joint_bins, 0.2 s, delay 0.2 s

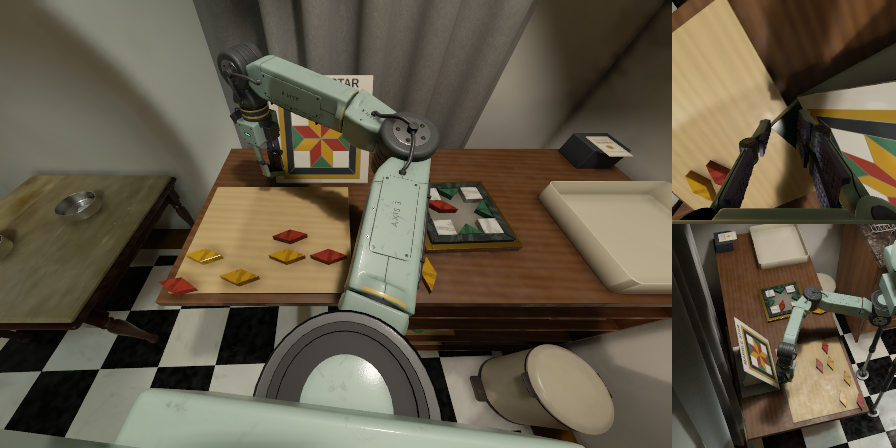R joints 17 102 -82 84 -80 99 2, 738 246 898, 2 0 -100, 92 -40 1, 33. Torso joints 581. Base. Camera 231 7 1303, 61 6 -79, 10 -100 0

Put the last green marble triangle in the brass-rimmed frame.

159 131 128 148 135 122 67 0 128 128 128 128
